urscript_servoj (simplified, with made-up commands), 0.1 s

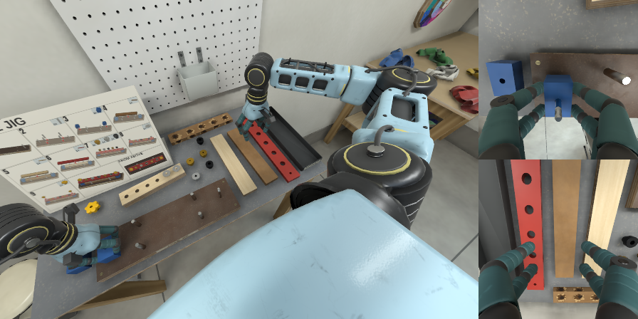R joints 63 82 -67 113 85 -88 -50, 412 -372 121, 0 0 -100, 16 99 0, 63, tips 19 -40 131, 19 40 131, -19 40 131, -19 -39 131. L joints 101 53 -121 121 -95 68 -34, 391 190 59, 0 0 -100, -20 -98 0, 33, tips 19 24 131, 19 -25 131, -19 -25 131, -19 24 130. Torso joints 687. Base. Camera 108 -47 575, 43 -37 -82, -64 -76 0
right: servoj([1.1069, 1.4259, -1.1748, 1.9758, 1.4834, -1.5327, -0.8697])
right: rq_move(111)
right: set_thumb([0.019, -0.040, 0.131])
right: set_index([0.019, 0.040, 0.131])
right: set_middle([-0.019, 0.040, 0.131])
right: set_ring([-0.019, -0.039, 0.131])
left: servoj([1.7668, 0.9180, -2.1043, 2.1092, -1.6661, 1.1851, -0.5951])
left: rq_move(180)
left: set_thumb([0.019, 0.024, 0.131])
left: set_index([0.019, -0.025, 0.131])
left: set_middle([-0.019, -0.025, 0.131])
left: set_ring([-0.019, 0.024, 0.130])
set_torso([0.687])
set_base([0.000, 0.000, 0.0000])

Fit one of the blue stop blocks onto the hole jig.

right: set_ring([-0.019, -0.040, 0.131])
left: servoj([1.7684, 0.9181, -2.1032, 2.1125, -1.6654, 1.1867, -0.5927])
left: rq_move(212)
left: set_thumb([0.019, 0.023, 0.130])
left: set_index([0.019, -0.023, 0.130])
left: set_middle([-0.019, -0.023, 0.130])
left: set_ring([-0.019, 0.022, 0.130])
set_base([0.000, 0.000, 0.0001])
